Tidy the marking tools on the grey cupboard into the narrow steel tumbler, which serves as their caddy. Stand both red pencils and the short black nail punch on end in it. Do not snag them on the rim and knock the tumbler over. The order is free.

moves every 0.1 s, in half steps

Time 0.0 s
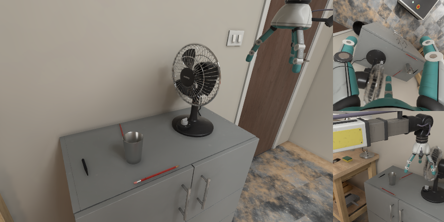C526 R583523391499600500416499446142t500418647i571541647m429541647e589462366

hold
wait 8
R496500500500502500500
R474500498500514500500t500504500i497498500m503498500
R448500496500528500500t500507500i494497500m506497500
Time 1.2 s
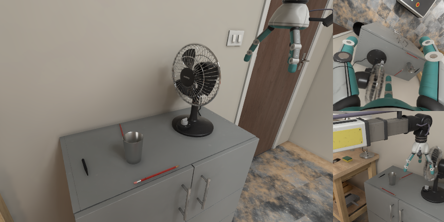C526 R580523391499600500412499452142t500420647i569540647m431540647e588462366

R420500494500544500500t500510500i491495500m509495500
R400500492500556500500t500510500i491495500m509495500
R386500492500562500500t500509500i491495500m509495500
R378500492500566500500t500507500i491495500m509495500
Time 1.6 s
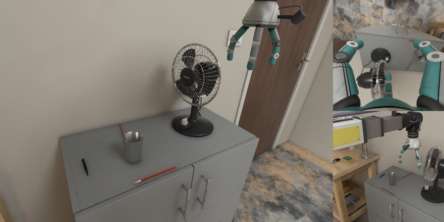C526 R561523389500600500401500485121t500431647i559534647m441534647e571462365

R376500492500570500500t500505500i491495500m509495500
R378500492500570502500t500505500i491494500m509495500
R378500490500570502500t500506500i491494500m509494500
R378500490500572502500t500507500i491494500m509494500
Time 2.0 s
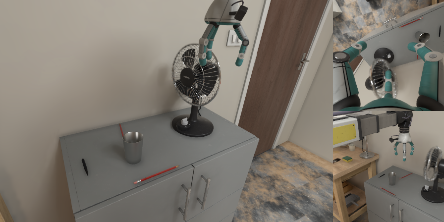C526 R535523387500600500406500535100t500438647i549528647m451528647e548462365

R376500490500572500500t500508500i490495500m510494500
R378500492500572500500t500508500i490495497m510495497
R378500492500574502500t500508500i490494493m510494493
R378500492500574502500t500508499i490494489m510494489
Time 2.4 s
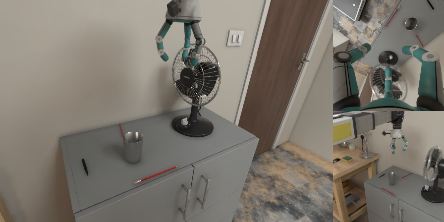C526 R506523384500600500442500581071t500449647i535520643m465520643e525462364

R378500490502574502500t500508499i491494488m509495488
R378500490502576500500t500509496i491495492m509495492
R378500490500578500500t500510492i491495496m509495496
R378500492500578502500t500511489i491495499m510495499
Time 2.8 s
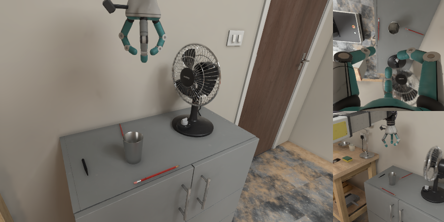C526 R480523381501600500493500600047t500461641i524514633m476514633e501462364

R378500492500576502500t500511489i495497499m505497499
R378500490500578502500t500511494i495497500m505497500
R376500490500578500500t500509497
R378500492502578500500t500507499
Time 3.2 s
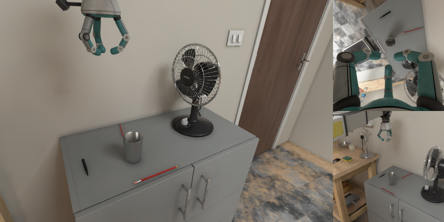C526 R454523379501600500547500588029t500474633i518510633m482511633e477462363

R384500492502576502500t500505500
R396500492502570502500t500505500
R420500494500554502500t500503499i497498498m503498498
R444500496500538500500t500501500i500500499m500500499
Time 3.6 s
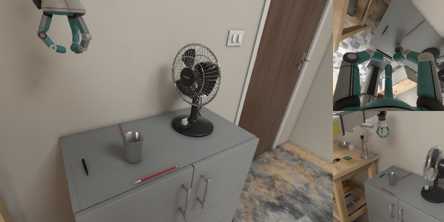C526 R434523377500600500581500558023t500479632i517509632m483510632e456462363

R470500496500520500500t500501500
Ri501501501m499501501
hold
hold
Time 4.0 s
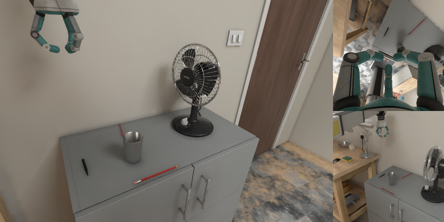C526 R432523377500600500584500554024t500480633i518510632m483510632e452462362

hold
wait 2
R500506502e502506500
R500514500e502516500
R500524500e502524500
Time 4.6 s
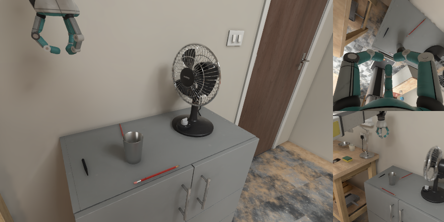C526 R432525377500600500584500554024t500480633i518510633m482510633e453463363

R500530500e502530500
R500538500e502538500
R500544500e502542500
R500552500e502546500
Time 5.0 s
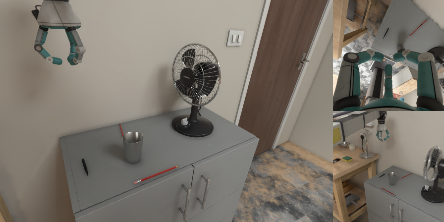C526 R432532377500600500584500554024t500480633i518510633m482510633e453471363

R500558500e502546500
R500558500e502546500
R500560500e502546500
R500558500e502546500
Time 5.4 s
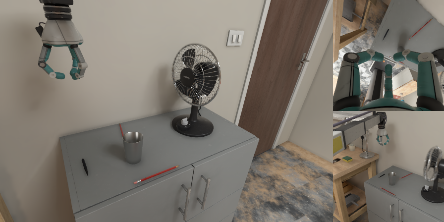C526 R432542377500600500584500554024t500480633i518510633m482510633e453481363

R502558500e502546500
R502558500e502546500
R500558500e502546500
R500558500e500546500
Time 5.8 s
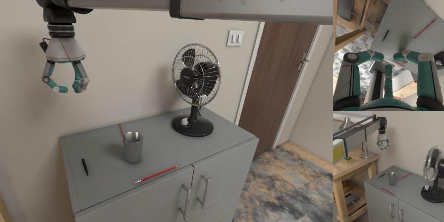C526 R432552377500600500584500554024t500480633i518510633m482510633e453491363

R500558500e500546500
R500558500e500546500
R500558500e500546500
R500558500e500546500
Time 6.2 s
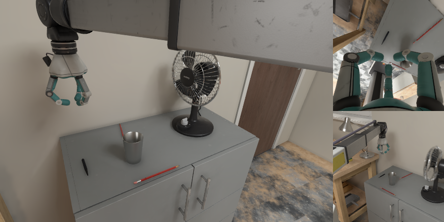C526 R432562377500600500584500554024t500480633i518510633m482510633e453501363

R500560500e502546500
R500560500e500546500
R500560500e502546500
R500560500e502546500
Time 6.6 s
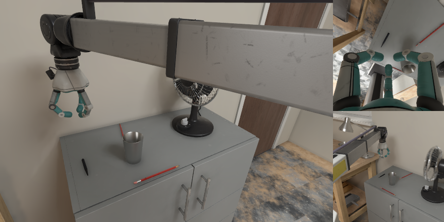C526 R432572377500600500584500554024t500480633i518510633m482510633e453511363

R500560500e502546500
R500558500e502546500
R500558500e502546500
R500558500e502546500
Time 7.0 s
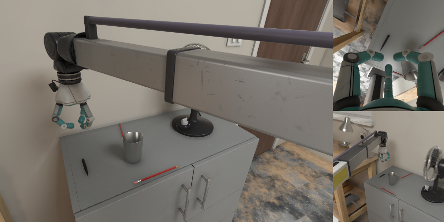C526 R432582377500600500584500554024t500480633i518510633m482510633e453521363

R500558500e502546500
R500558500e502546500
R500560500e502546500
R500558500e502546500
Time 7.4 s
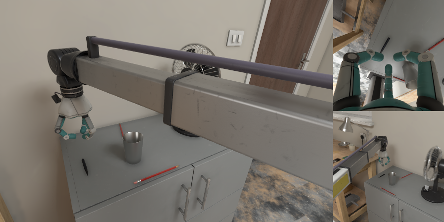C526 R432592377500600500584500554024t500480633i518510633m482510633e453531363

R500560500e502546500
R500558500e502546500
R500556500e502546500
R502550500e502546500
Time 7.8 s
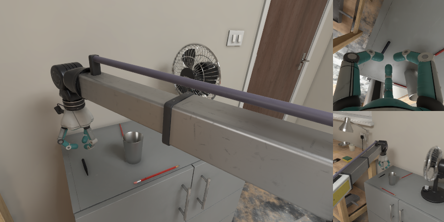C526 R432602377500600500584500554024t500480633i518510633m482510633e453541363

R502540500e502540500
R500528500e502528500
R500514500e500516500
R500506500e500506500
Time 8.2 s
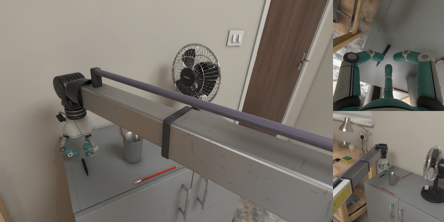C526 R432609377500600500584500554024t500480633i518510633m482510633e453547363

hold
hold
hold
R500508500e500508500
R500524500e500524500
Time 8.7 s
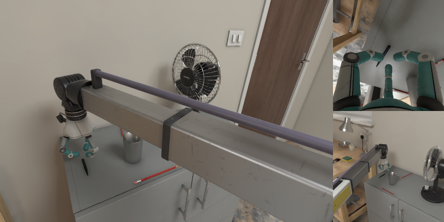C526 R432609377500600500584500554024t500480633i518510633m482510633e453548363

R500538500e500538500
R500544500e502544500
R500540500e500540500
R500526500e500526500
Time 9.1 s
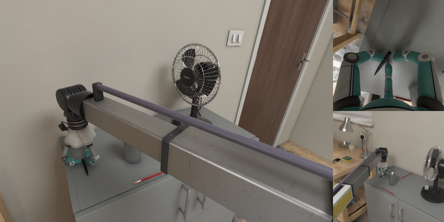C526 R432618377500600500584500554024t500480633i518510633m482510633e453556363

hold
hold
hold
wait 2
R500502500
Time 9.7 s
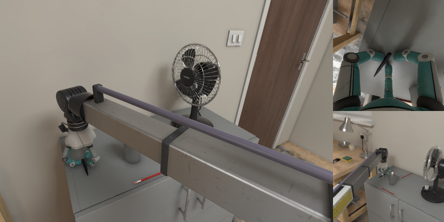C526 R432619377500600500584500554024t500480633i518510633m482510633e453557363

R500504500
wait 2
Rm499500500
hold
Ri501500500
Rt500499501
R500504500
R500506502i501500501m499500501
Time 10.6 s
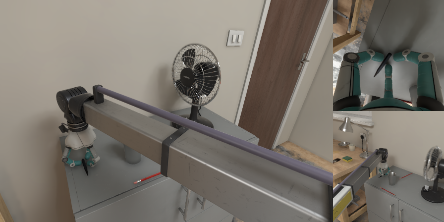C526 R432619377500600500584500554024t500480632i518510632m482510632e453558363

hold
hold
Rt500500501i499499500m501499500
Rt500503499i495498498m505497498
R500502500t500505498i492496496m508496496
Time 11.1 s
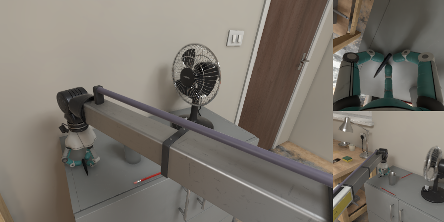C526 R432620377500600500584500554020t500481630i516509630m485509630e453558363

Rt500505499
Ri496497499m504498499
Rt500495504i506503504m494503504
Rt500493504i508504505
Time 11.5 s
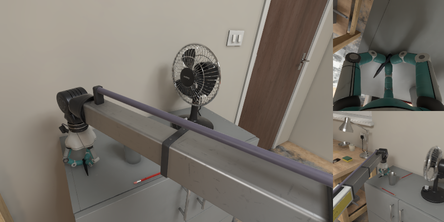C526 R432620377500600500584500554014t500484630i513507630m487508630e453558363

Rt500492505
Rt500493505i505503503m496502503
Rt500502503i498499502m502499502
Rt500504502
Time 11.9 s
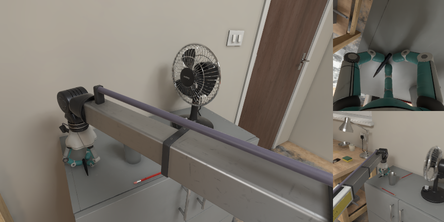C526 R432619377500600500584500554019t500482632i516509632m485509632e453558363

Rm503498501
R498504502t500504501i496498501m503498501
Rt500503501i497498501m503498501
Rt500498501i497498501m503498501
Ri497498501m503498501
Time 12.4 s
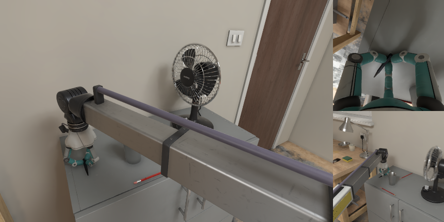C526 R432619377500600500584500554011t500486632i512508632m488507632e453558363

Ri497498501m503498501
Ri497498501m503498501
Ri497498501m503498501
Ri497498501m503498501
Ri497498501m503498501
Ri497498501m503498501
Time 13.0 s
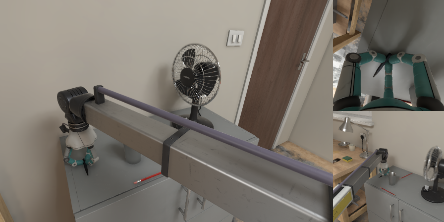C526 R432619377500600500584500554006t500484631i507505632m493504632e453558363

Ri497498501m503498501
Ri497498501m503498501
R496504500
Rt500502500i498499499m502499499
Rt500503499i496498497m504498497
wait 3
R496498500
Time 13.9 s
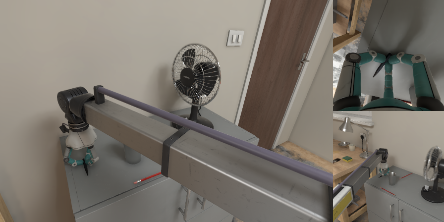C526 R432619377500600500584500554005t500484631i507505631m493504631e453558363

R496484500e498482498
R496468500e498466498
R500456498t500503499e500458500
R500460500e502460500
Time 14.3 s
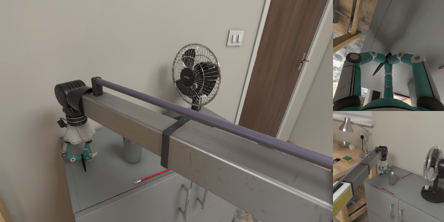C526 R432613377500600500584500554005t500485632i507504632m493504632e453553363

R500476500e502476500
Ri496497497
hold
hold
hold
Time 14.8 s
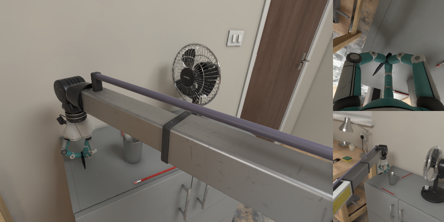C526 R432611377500600500584500554004t500485632i507505632m493504632e453550363

R506498500506500508500
R514496500514498518500
R524492500520496528500
R526486502526496534500
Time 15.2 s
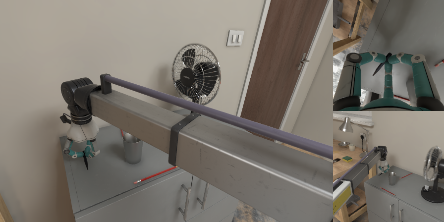C526 R434610377489599508583505555004t500485632i507505632m493504632e462549358

R530478502530496538500
R532466502532494538500
R534458504534496538500
R536448504536496538500
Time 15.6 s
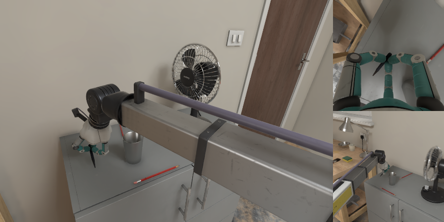C526 R440604379462588529579514560004t500485632i507505632m493504632e483549346

R538440504536496538500
R540432504538496536500
R542426504538496534500
R544418506540496534500
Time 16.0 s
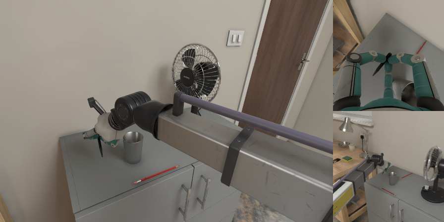C526 R447590380441565548573518566004t500485632i507505632m493504632e504550335

R548412508542498532500
R552408508544500530500
R562406510544500528500
R570406514546502524500
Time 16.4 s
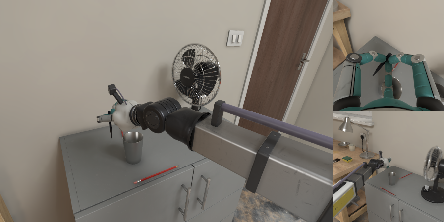C526 R457573382430537561569513571004t500485632i507505632m493504632e521550328

R578420516542504516500
R580438516538506506500
R570462516528506500500
R552480512516504496500
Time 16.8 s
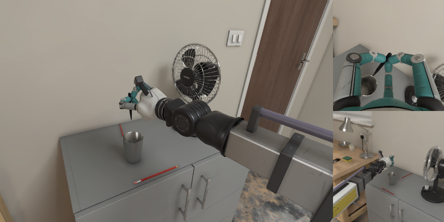C526 R474556386430511570571498571004t500485632i507505632m493504632e536550325

R530494508508502496500
hold
hold
hold
hold
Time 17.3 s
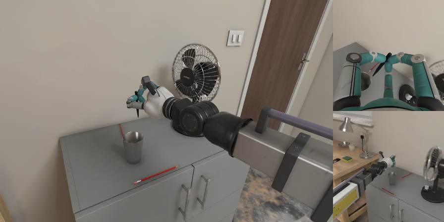C526 R478556387431510571571494570004t500485632i507505632m493504632e539550325

hold
R500508500e500508500
R500520500e500520500
R500536500e500534500
R500550500e498542500
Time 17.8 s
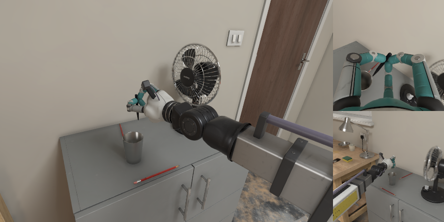C526 R478559387431510571571494570004t500485632i507505632m493504632e539553325

R500560500e498546500
R500558500e498546500
R500554500e498546500
R500550500e500546500
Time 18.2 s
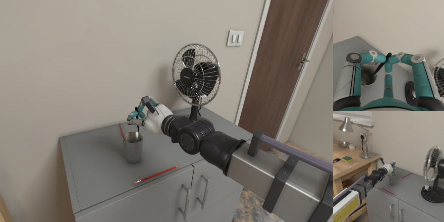C526 R478571387431512571571494570004t500485632i507505632m493504632e539564325

R500550500e500546500
R500550500e500546500
R500550500e500546500
R500546500e500546500
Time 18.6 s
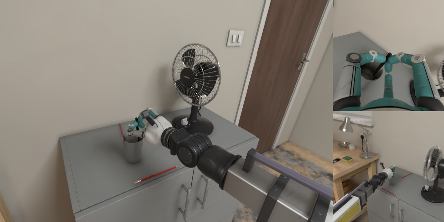C526 R478581387431511571571494570004t500485632i507505632m493504632e539574325

R500536500e500544498
R500522500e500528500
hold
hold
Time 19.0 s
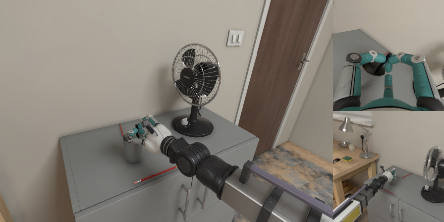C526 R478586387431510571571494570004t500485632i507505632m493504632e539580325

hold
hold
Rt500495501i499500500m501500500
Rt500494503i499500500m501500500
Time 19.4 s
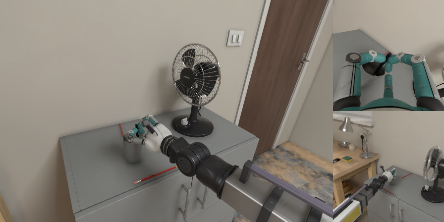C526 R478586387431510571571494570006t500483632i507504632m493504632e539580325

Rt500493504i499500500m501500500
Rt500493504i500500499m500500499
Rt500494502
Rt500495502
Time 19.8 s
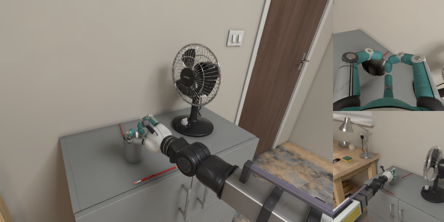C526 R478586387431510571571494570012t500475636i507505632m493504632e539580325

Rt500495501
Rt500495500
Rt500496500i499500500
Rt500496500
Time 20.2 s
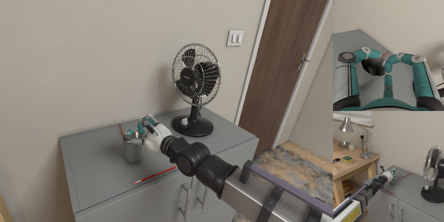C526 R478586387431510571571494570015t500469637i507505632m493504632e539580325

Rt500498500
Rm501500500
hold
R502492500e500492500
R502480500e500480500
R500464500e500466500
